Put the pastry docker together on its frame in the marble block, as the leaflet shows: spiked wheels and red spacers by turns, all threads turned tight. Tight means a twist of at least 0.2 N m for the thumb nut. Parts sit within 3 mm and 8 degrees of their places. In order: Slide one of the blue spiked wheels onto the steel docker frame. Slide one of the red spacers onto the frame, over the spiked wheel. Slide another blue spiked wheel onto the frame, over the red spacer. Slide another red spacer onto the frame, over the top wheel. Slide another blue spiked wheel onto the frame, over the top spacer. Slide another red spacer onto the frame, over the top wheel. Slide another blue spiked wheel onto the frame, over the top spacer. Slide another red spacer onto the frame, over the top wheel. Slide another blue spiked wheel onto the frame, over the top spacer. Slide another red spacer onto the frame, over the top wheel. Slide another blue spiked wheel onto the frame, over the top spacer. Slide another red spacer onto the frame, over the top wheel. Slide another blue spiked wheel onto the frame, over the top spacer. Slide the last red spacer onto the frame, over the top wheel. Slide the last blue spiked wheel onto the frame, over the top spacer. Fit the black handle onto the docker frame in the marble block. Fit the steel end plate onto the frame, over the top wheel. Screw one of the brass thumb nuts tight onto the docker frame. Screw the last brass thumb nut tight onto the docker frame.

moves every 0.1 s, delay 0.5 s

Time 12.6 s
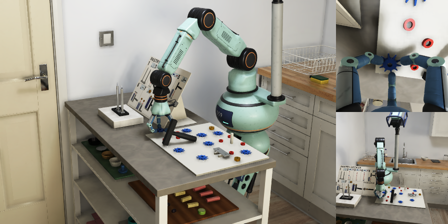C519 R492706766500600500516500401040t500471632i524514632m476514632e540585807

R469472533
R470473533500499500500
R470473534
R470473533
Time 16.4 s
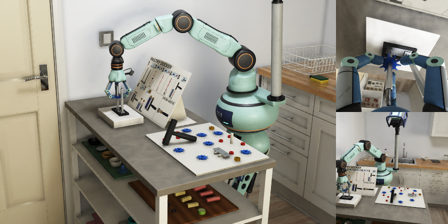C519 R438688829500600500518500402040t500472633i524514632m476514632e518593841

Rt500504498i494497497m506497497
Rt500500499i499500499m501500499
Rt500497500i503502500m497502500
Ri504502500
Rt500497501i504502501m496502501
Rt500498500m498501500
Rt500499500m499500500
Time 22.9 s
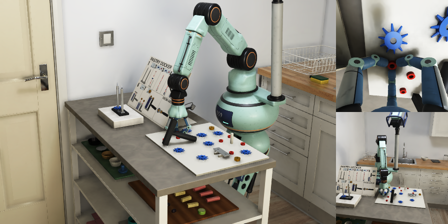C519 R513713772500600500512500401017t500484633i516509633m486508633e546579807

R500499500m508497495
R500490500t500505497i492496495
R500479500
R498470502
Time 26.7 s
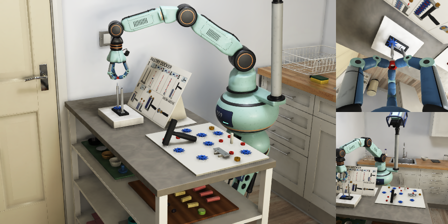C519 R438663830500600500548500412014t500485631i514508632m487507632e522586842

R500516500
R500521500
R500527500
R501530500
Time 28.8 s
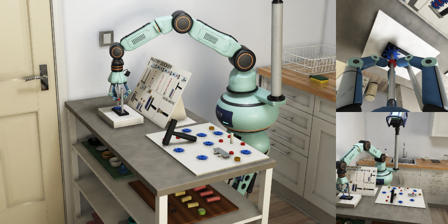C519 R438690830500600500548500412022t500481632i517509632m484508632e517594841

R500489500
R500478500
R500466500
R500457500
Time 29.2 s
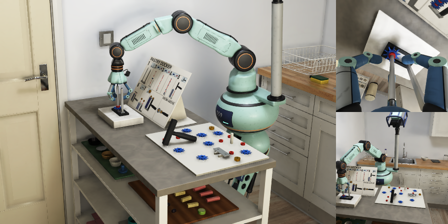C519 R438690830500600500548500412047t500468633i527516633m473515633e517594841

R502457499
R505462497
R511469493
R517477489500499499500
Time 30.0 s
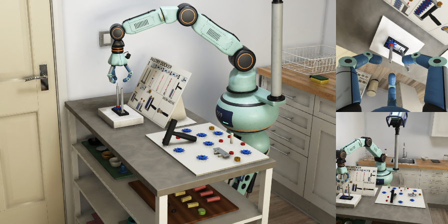C519 R440665829499600500548500412048t500468633i527516633m472516633e523585842

R545503472500495499500
R545503472500496500500
R545504472500496500500
R547504472500495499500
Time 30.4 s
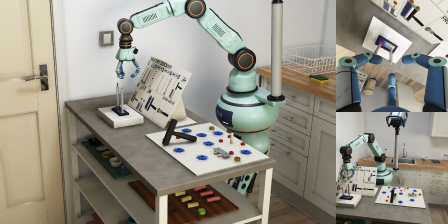C519 R451659822499600500550500413048t500468633i527516633m472516633e532575840

R546504472500495499500
R545504472499496499500
R546504471499496499500
R547504471500496499500
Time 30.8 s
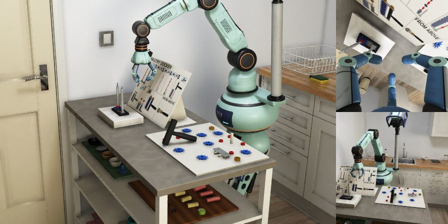C519 R471660810499600500556501417048t500468633i527516633m472516633e546565837

R545505472500496499500
R543506474500496499500
R539509476500496499500
R532513480
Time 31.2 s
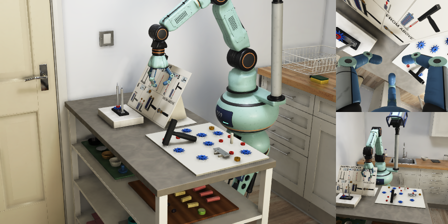C519 R492662798499600500561500421048t500468633i527516633m472516633e558559835

R526519484499499499500
R520524487
R513529491
R508535495
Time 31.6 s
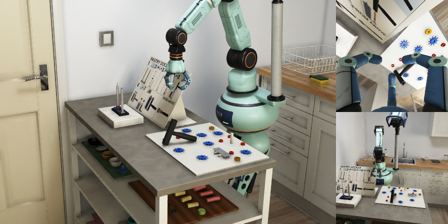C519 R512665786499600501566501425048t500468633i527516633m472516633e567556833

R504543498
R501549500
R500550501
R500545500
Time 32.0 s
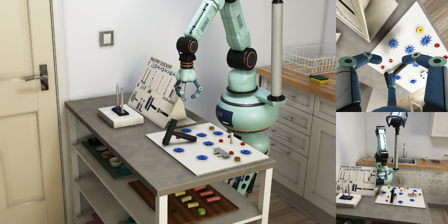C519 R523674779500600500567500426048t500468633i527516633m472516633e568556830

R500533500
R500521501
R500510501
R500504500
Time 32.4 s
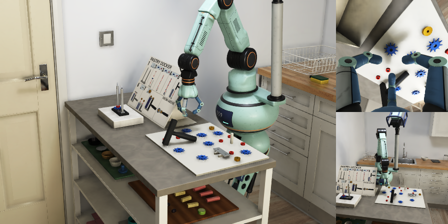C519 R525694779501600501567500426048t500468633i527516633m472516633e561562820

hold
hold
hold
R501506499
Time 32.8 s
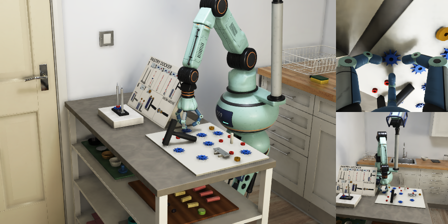C519 R524707779501600500567500426048t500468633i527516633m472516633e554570813

R501513499500499500500
R500515499
R500512500
R500506500
hold
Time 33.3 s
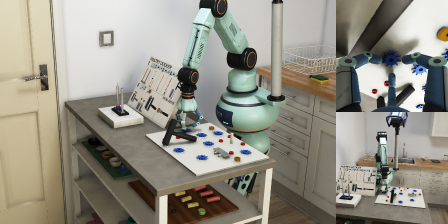C519 R524708779500600500567500426048t500468633i527516633m472516633e553571812

hold
R500502500t500511500i491494500m510495500
Rt500502500i497498499m503498499
Rt500502499i496498498m504498498
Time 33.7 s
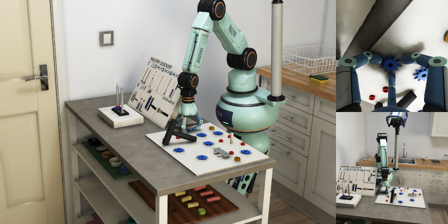C519 R525713778500600500568500427047t500468632i527516632m473516632e551574809

hold
R500497500
R500487500
R500474500t500503499i496497499m504498499
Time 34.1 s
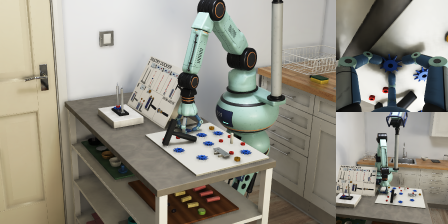C519 R525713778500600500568500427044t500470632i526515632m474515632e551574809

R500461500
R500454500t500504499i494497499m506497499
R500451500t500505499i493496498m506496498
R499451500t500505498i493496497m507496497
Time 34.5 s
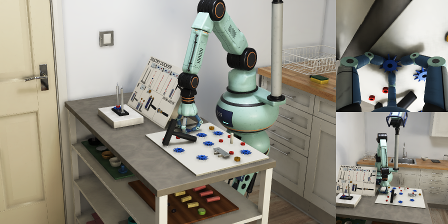C519 R525713778500600500568500427041t500471632i524514631m476514631e551574810

R499454500t500506498i492495496m508495496
R497460502
R493466504
R486472507
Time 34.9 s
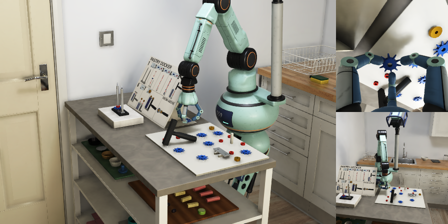C519 R525697778500600500568500427040t500471632i524514632m476514632e558565818

R480477510
R474481514500501500500
R469486518500503500500
R463491521501504500500
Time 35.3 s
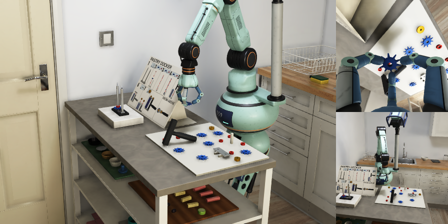C519 R524677779500600500568500427040t500472632i524514632m476514632e567557828

R459495523501504501500
R456497525500504501500
R455498526500504500500
R455497526501505500500
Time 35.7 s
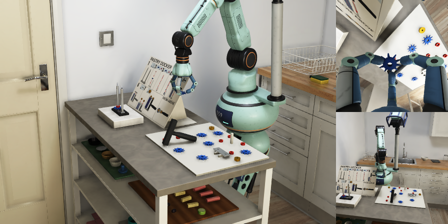C519 R516666783500600499568499426040t500472632i524514632m476514632e568555833

R456497525501505501500
R455497526500504501500
R455497526500504501500
R455497526501504501500
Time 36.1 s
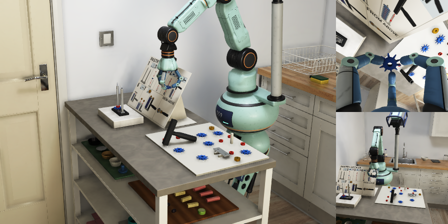C519 R498663793500600499563499422040t500472632i524514632m476514632e561557834

R456497525501504501500
R455497525500505501500
R454497526500505501500
R457498525500503500500
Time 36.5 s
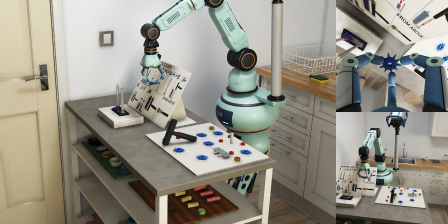C519 R478662804501600500558499418040t500472633i524514632m476514632e550563835

R460498523500502500500
R467498518500502501500
R478499512
R489499507
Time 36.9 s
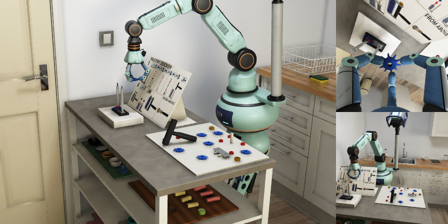C519 R458660815500600500552500415040t500472633i524514632m476514632e537571837

R495499503
hold
hold
hold
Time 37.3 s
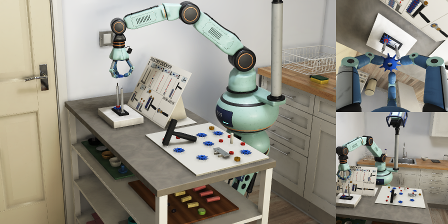C519 R440659825501600500549499413040t500472633i524514632m476514632e525584840

hold
hold
hold
R501509503
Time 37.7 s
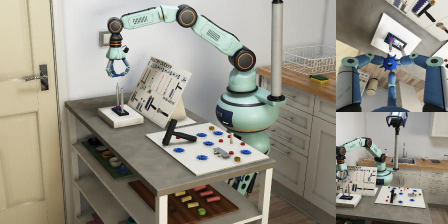C519 R437659826500600500548500412040t500472633i524514632m476514632e522587841

R503519505500501500500
R504526505500502500500
R503527504
R501522503
R500516501
R500516500
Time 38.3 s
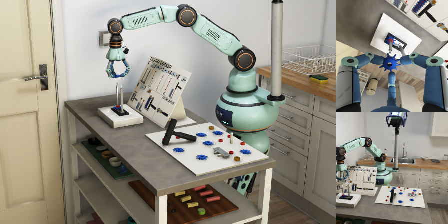C519 R438661827500600500548500412040t500472633i524514632m476514632e522586841

R501520500
R501529500
R500534500
R500530500
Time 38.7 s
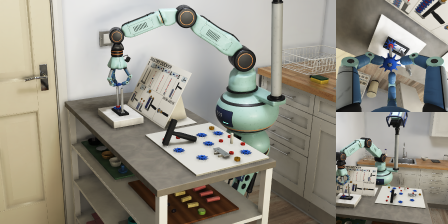C519 R439672829500600500547500412040t500472633i524514632m476514632e522587842

R500520500
R500509500
R500503500
R500500500
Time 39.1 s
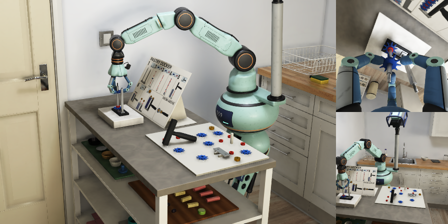C519 R439682829500600500547500412040t500472633i524514632m476514632e520590841

hold
Rt500506497i491495495
Rt500504498i494497497m506497497
Rt500500499i499500499m501500499
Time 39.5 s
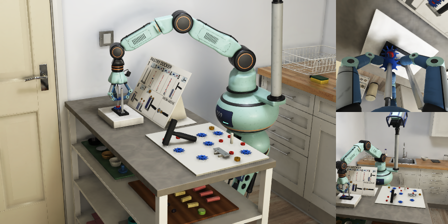C519 R439690829500600500547500412040t500472633i524514632m476514632e517593841

Rt500497500i503502500m497502500
Ri504502500m496502500
Rt500497501m496502501
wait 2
R500498500
R500489500
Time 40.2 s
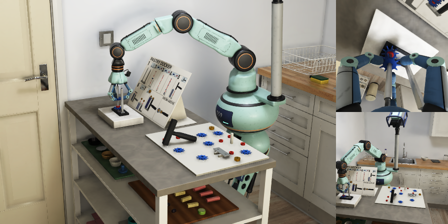C519 R439690829500600500547500412042t500470632i525514632m475514632e518593841

R500479500
R500468500
R500460499
R504461497i499500500
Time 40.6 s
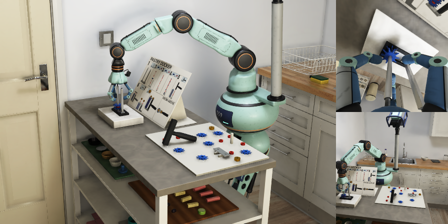C519 R439690829500600500547500412048t500468633i528516632m472516633e518593841

R508467494
R515476490
R522483486
R529490480500498500500
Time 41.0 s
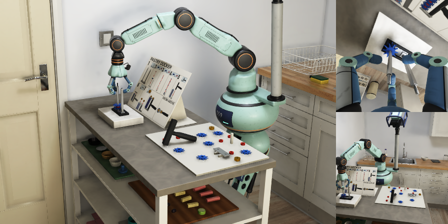C519 R438679829500600500547500412048t500468633i528516632m472516633e520590841

R535496476500497499500
R540502473500496499500
R543506472500494500500
R545508470500494500500
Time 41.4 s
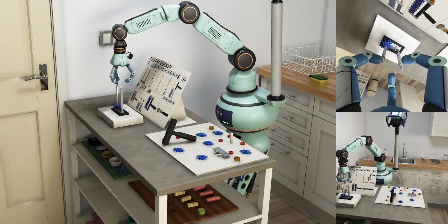C519 R444666825500600500547500412048t500468633i527516632m472516633e525582841

R545508470500494499500
R544508470500494499500
R545508470500494499500
R545508470500494499500
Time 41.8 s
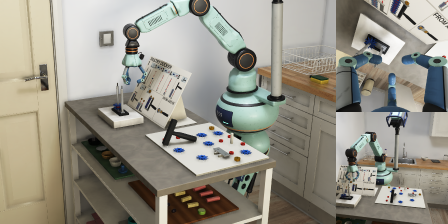C519 R460665815500600500551500414048t500468633i527516632m472516633e536572837

R545508470500494499500
R544508470499494499500
R545508470499494500500
R544507471500495500500
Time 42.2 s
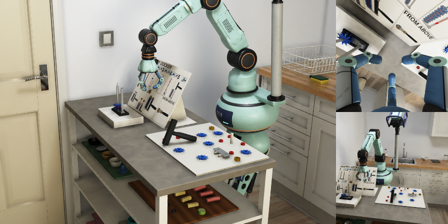C519 R480669802499600500559501419048t500468633i527516632m472516633e548565834

R544508470500495499500
R545508470499494499500
R544508470499494499500
R544508471500494499500
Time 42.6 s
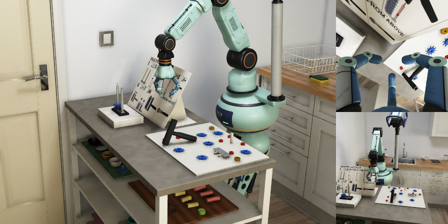C519 R500673789500600500566500425048t500468633i527516632m472516633e557561830

R544508470500494499500
R544508470499494499500
R543509471499495499500
R541510472499495500500
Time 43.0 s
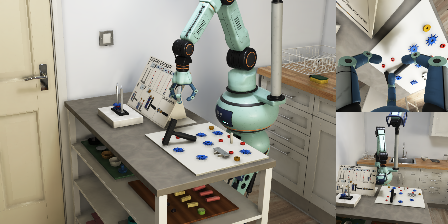C519 R520676776499600500572501431048t500468633i527516632m472516633e565559826

R539512473499496500500
R535516476500498499500
R528521481500499499500
R520526486
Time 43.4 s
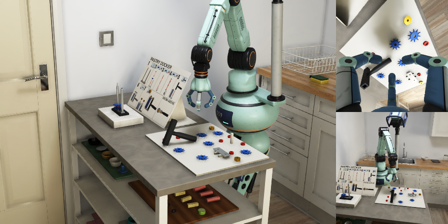C519 R540680763500600500578501438048t500468633i527516632m472516633e570559821

R514530491
R508535495
R503536498
R501530500
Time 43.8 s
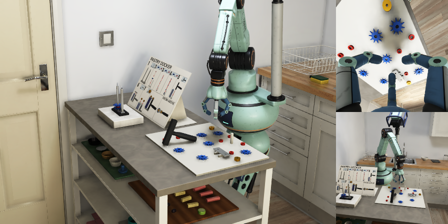C519 R557686753499600501581501441048t500468633i527516632m472516633e575561812

R500519500
R500510501
R500504500
R500502500
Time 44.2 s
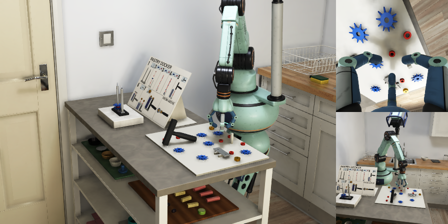C519 R562700749500600501581501442048t500468633i527516632m472516633e575568802

hold
hold
hold
R499502500t500504499i496498500m504498500
